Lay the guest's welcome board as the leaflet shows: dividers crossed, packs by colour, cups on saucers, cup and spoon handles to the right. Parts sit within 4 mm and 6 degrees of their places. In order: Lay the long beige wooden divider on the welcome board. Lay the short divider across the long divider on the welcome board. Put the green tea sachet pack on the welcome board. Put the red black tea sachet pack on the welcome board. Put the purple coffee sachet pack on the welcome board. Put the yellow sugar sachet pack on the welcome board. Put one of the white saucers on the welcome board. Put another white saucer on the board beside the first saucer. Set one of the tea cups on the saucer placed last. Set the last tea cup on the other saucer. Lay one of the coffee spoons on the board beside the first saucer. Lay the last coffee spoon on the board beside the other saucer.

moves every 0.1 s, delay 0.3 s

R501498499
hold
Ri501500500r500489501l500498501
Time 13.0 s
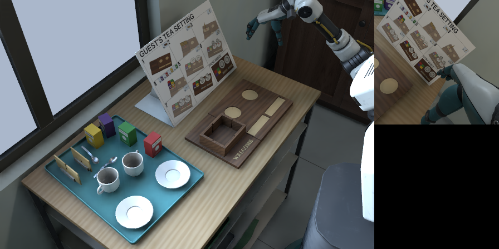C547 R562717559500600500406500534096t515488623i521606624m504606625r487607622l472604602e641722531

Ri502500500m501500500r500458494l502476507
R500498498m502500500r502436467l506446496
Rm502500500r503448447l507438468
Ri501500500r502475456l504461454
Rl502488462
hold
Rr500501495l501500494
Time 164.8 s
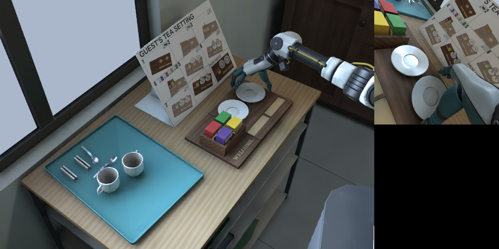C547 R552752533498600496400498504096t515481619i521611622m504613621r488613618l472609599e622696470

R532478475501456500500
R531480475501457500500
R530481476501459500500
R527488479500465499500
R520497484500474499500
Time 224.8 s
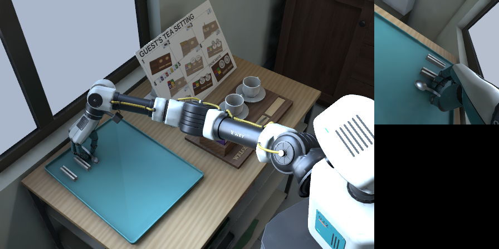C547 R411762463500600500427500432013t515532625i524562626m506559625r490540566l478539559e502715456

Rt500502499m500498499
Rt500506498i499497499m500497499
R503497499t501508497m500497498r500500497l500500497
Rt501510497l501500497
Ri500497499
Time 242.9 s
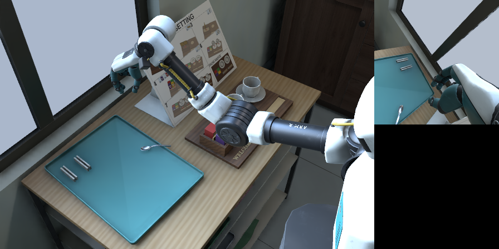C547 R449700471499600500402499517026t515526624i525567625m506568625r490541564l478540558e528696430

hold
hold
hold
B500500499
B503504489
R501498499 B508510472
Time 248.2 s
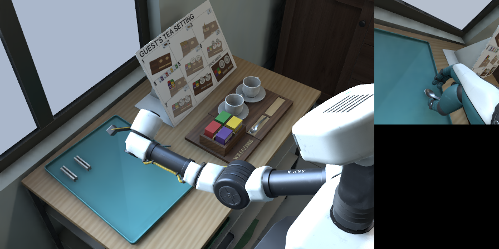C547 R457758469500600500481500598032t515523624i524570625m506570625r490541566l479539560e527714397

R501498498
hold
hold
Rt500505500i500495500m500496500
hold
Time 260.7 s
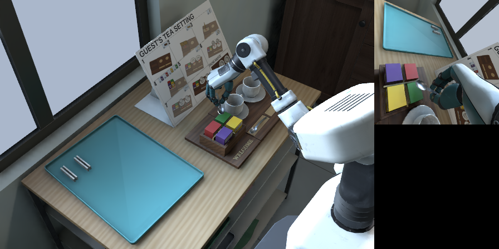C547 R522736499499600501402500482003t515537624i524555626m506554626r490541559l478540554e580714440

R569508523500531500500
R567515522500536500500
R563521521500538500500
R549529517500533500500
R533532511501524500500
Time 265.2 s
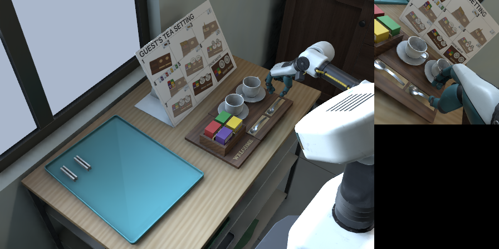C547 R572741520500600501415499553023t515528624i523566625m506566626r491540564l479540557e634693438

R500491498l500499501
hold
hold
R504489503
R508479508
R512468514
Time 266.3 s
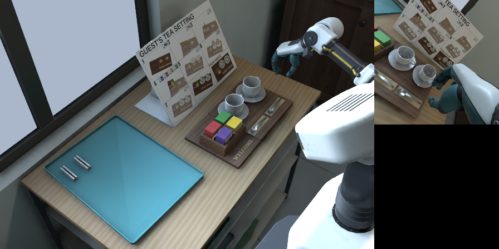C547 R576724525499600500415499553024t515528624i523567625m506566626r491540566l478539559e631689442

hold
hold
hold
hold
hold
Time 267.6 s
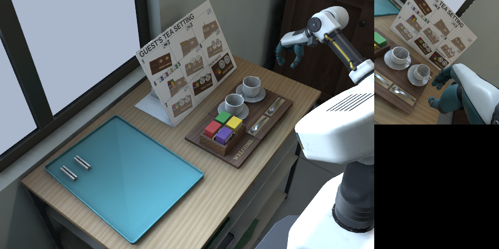C547 R578719528500600500415500553024t515528624i523567625m506566626r491540566l478539559e626690444

hold
hold
hold
hold
hold
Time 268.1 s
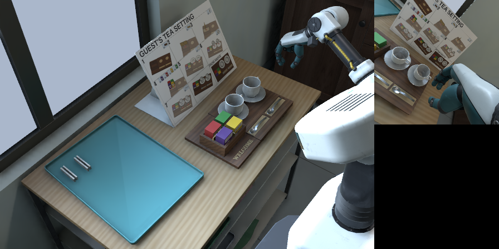C547 R578719528500600500415500552024t515528624i523567625m506566626r491540566l478539559e626690444

done
